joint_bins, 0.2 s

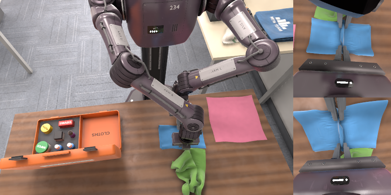R joints 87 -10 -125 56 -59 18 -13, 509 49 15, -4 1 -100, 10 100 1, 9. L joints 87 16 -131 113 -47 -54 -7, 420 56 17, 58 -6 -81, -10 -100 0, 4. Torso joints 763. Base. Camera 770 -135 939, -50 5 -86, 12 99 -2

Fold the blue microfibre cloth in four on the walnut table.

127 128 128 127 128 128 128 11 128 128 127 128 130 128 127 12 128 128 128 128
